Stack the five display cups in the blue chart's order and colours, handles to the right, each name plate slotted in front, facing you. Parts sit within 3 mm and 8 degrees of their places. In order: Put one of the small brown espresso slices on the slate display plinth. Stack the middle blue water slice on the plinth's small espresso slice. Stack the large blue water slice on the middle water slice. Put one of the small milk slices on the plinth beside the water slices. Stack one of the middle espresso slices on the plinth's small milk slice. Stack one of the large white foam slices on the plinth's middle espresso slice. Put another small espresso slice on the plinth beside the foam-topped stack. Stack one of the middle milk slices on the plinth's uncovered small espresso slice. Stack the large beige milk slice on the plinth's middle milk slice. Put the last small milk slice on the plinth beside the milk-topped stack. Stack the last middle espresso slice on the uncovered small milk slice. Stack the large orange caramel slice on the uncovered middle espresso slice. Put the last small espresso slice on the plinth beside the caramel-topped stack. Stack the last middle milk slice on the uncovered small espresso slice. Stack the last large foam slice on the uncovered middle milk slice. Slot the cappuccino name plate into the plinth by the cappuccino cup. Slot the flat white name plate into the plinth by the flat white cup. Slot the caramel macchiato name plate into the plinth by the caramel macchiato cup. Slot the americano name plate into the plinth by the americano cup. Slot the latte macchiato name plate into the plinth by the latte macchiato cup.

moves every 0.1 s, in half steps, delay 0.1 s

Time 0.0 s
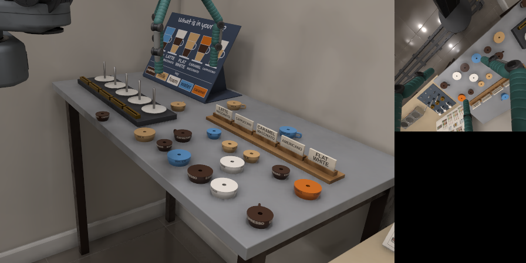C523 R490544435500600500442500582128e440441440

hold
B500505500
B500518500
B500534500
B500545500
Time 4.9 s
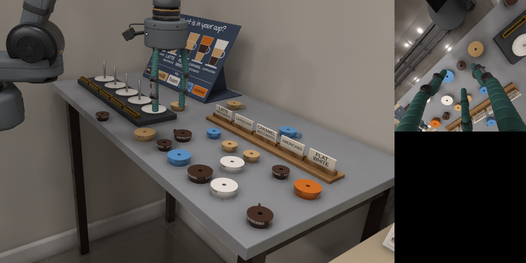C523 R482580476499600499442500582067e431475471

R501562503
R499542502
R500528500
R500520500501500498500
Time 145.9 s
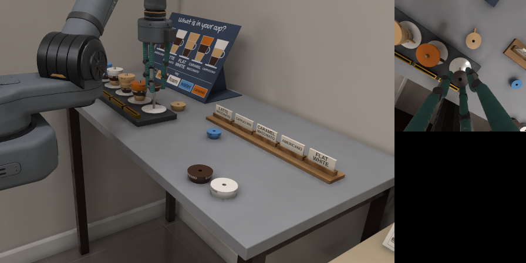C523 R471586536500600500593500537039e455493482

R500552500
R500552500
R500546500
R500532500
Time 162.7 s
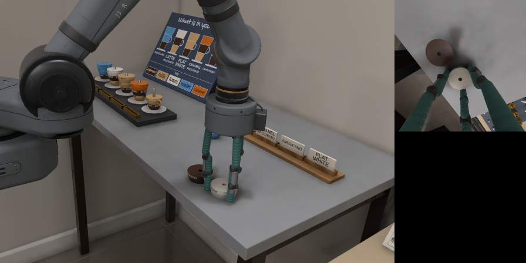C523 R518607426500600500567500575055e485486413

hold
R500482500
R499462502
R496434509
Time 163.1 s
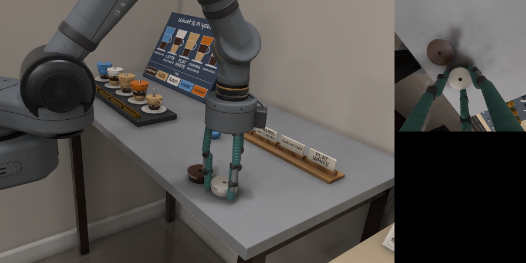C523 R518604426500600500567500575055e484485412

R492412521
R481410542
R470422563
R463440582
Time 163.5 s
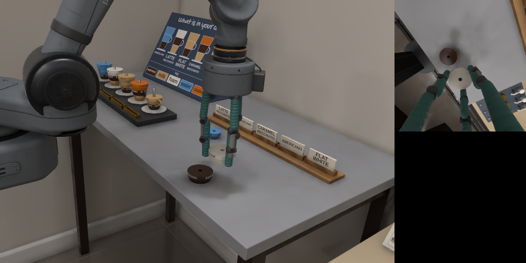C523 R516586432501600500567499574055e474478411

R461454592
R458468597
R457478599
R454486600
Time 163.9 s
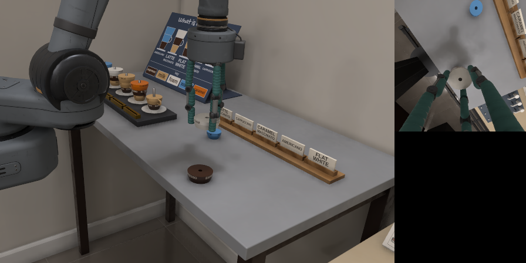C523 R507577452501600499567500574055e466475419

R454492600
R456496601e495510554
R456498601
R457500599
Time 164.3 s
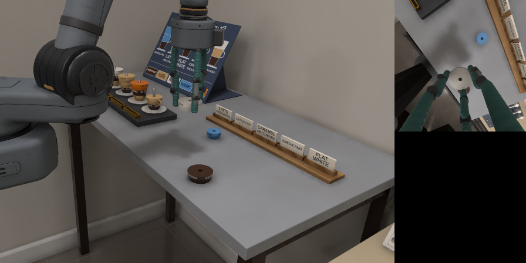C523 R498576474501600499567500574055e464476432

R457500599
R456500601502498501500
R455502598
R455502598
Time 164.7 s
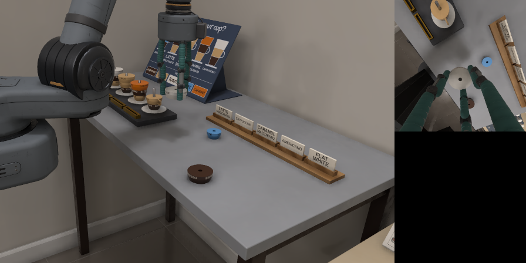C523 R488576496500600499566500575055e462479447

R456500601
R456500601
R458502597
R458504593
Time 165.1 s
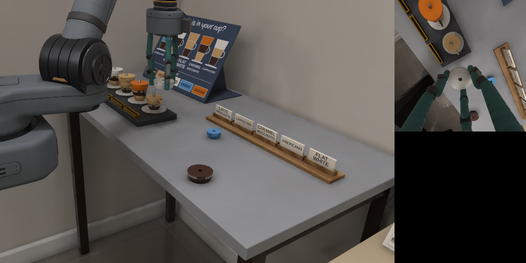C523 R478576518500600499566501575055e459484464

R461506586
R473510563
R483514538
R494516517
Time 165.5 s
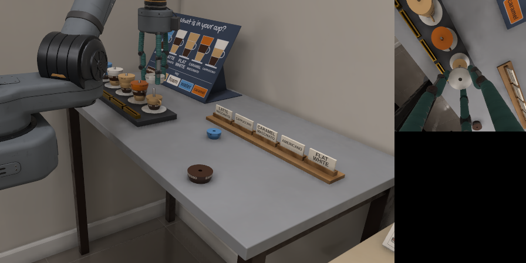C523 R471578534500600499566500575055e455491479

R500516504
R500510500
hold
R501500498
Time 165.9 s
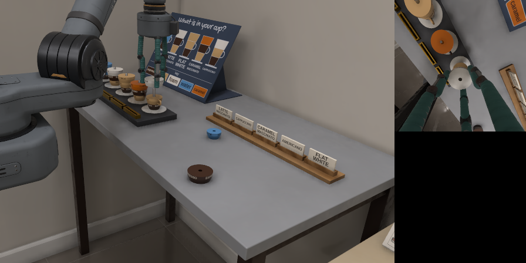C523 R471581536500600500566500575055e455492481

hold
hold
hold
R501504503
R501510503
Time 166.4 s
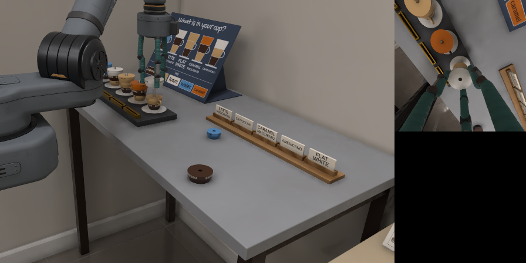C523 R471581536500600500566500575055e455492481

R501516503
R500520500
R500530500
R500538500
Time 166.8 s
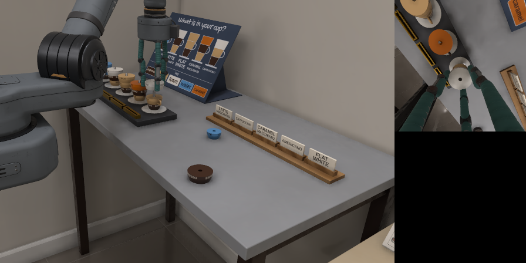C523 R471584536501600500566500575055e455493482

R500532500
R501520498500500500517
hold
hold
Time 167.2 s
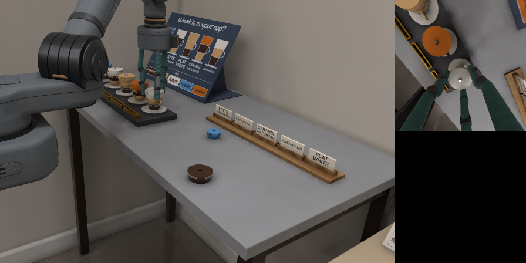C523 R471591536500600500566500575057e456495483

hold
hold
hold
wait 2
R499496502
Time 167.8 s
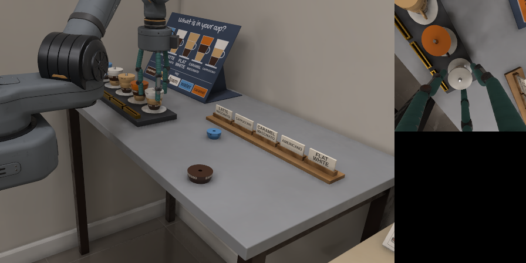C523 R471591536500600500566500575072e456495483

R500486500e503490499
R500470500e503472499
R501456498e501458498
R500446500e499456497
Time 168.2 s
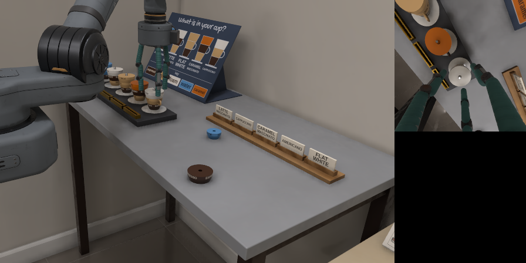C523 R471586536500600500566500575072e456493483

R499452502e498460499
R499464502e499464502
R500466500e500464500
R500466500e500464500
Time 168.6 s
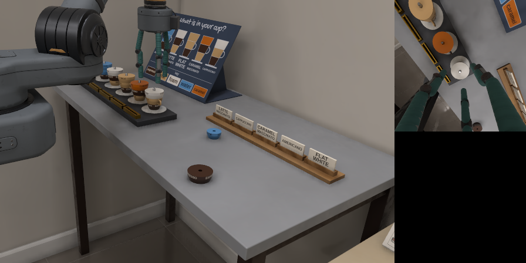C523 R471576536500600500566500575072e456484483

R500464500e500464500
R500466500e500464500
R500470500e502466501
R500484500e501476503
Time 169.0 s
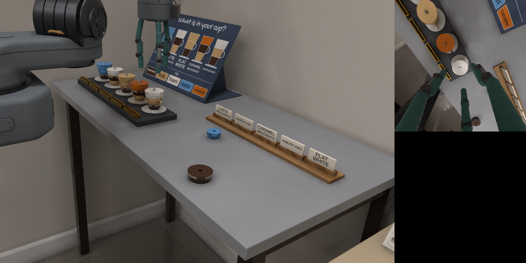C523 R471568536500600500566500575072e456476483

R500496500
hold
hold
hold
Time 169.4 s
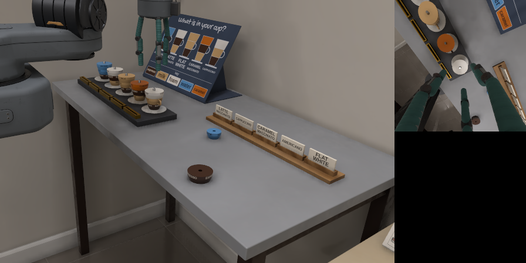C523 R471567536500600500566500575072e456473483

R516500495500498500524
R533504488500492500500
R547508483500480500500
R550510480500470500500
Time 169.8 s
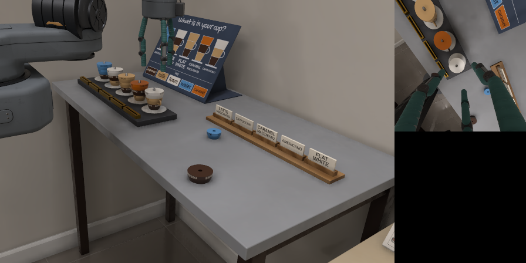C523 R476568534500600500563500578082e458473482

R550508480500464500500
R544506484500462500500
R541506485500464500500
R542508483500464500500
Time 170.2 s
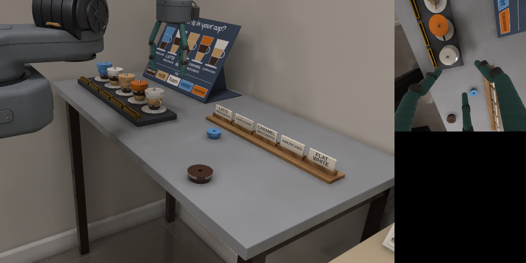C523 R486570530500600500539500592096e464474480

R544508484501462498500
R544506484501462498500
R541506485500462500500
R542508483500464500500
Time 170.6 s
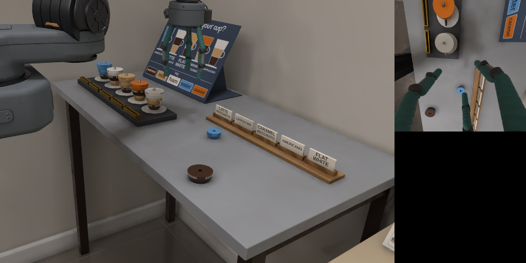C523 R495571527500600500512500599096e469476478

R542508483500464500500
R544508484500462500500
R541508485500462500500
R541510485501462498500
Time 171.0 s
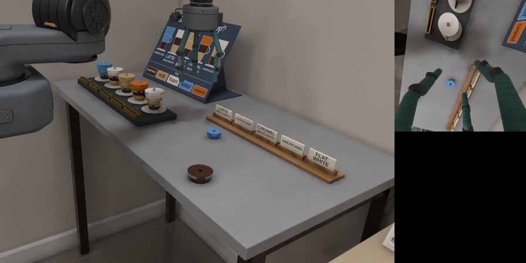C523 R505573523500600500483500599096e475478476

R542510483501464498500
R544508484500464500500
R541510485500462500500
R540512487500462500500
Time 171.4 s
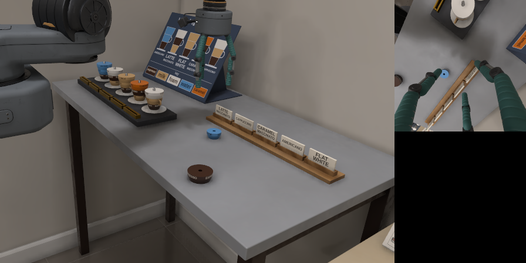C523 R514575519500600500456500590096e480481475

R541512485500462500500
R541510485501462498500
R542512483501464498500
R541514485500464500500
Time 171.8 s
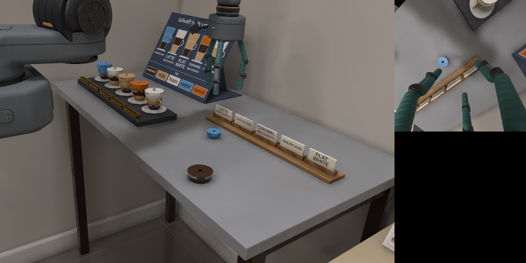C523 R522578516500600500432500574096e485485474

R541516485500462500500
R540518487501462498500
R544522484501466498500
R545528482500470500500
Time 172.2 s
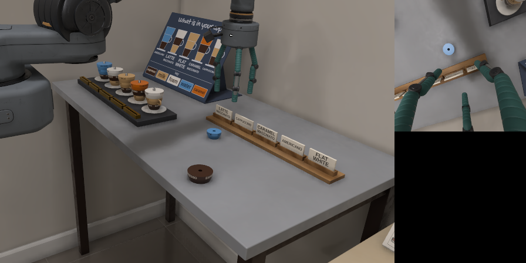C523 R531581513500600500415500552096e491491473

R535534488500480500500
R521536495501490498500
R508528497
R503520499
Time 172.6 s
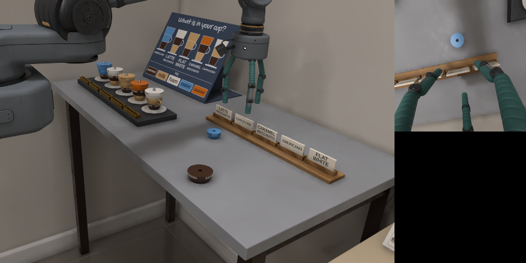C523 R538589510500600500408500540096e495498472

R500512500
hold
hold
hold
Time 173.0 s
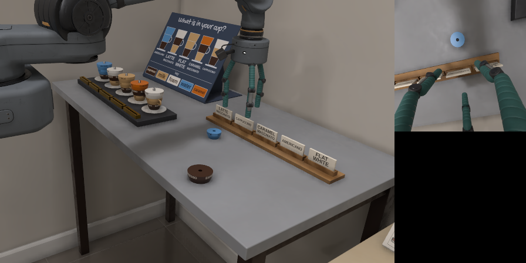C523 R538591510500600500409500541096e496500472

hold
hold
R501512498498500499460
R501524498498500499460
R501538498499500502460
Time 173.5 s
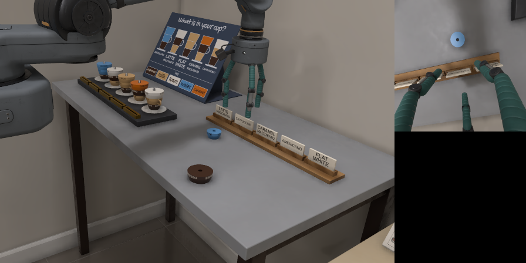C523 R538591510500600500409500541095e496500472

R501544498499500502460
R501536498500500500460
R500520500501500498468
R500508500
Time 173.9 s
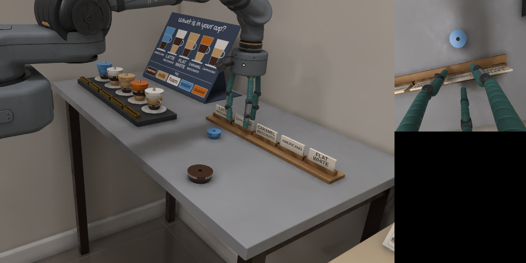C523 R538600510500600499409500540063e497505473

R500502500
hold
R500500500500500500460
hold
